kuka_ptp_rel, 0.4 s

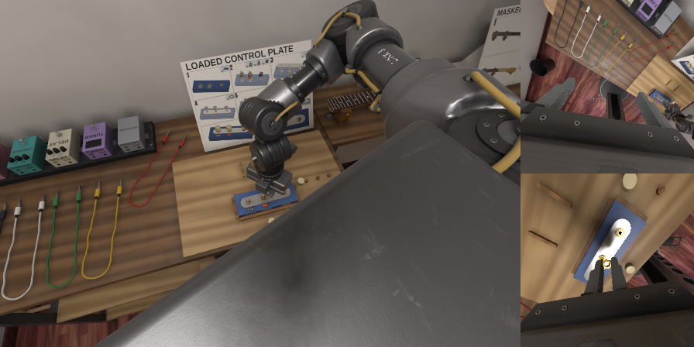R joints 75 36 -114 124 -68 -28 -120, 348 -241 89, 0 0 -100, -91 -42 0, 14. L joints 134 20 -130 82 -75 43 143, 577 261 499, 0 0 -100, 0 -100 0, 110. Torso joints 918. Head -36 60. Camera 105 -39 746, 40 -29 -87, -58 -81 0

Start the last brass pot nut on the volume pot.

R: PTP_REL {A1 0.98, A2 -7.57, A3 0.76, A4 -4.80, A5 -0.74, A6 3.07, A7 -24.22}
R: GRIP(9.5)
L: PTP_REL {A1 -0.03, A2 -0.03, A3 -0.03, A4 -0.07, A5 0.00, A6 0.02, A7 -0.04}
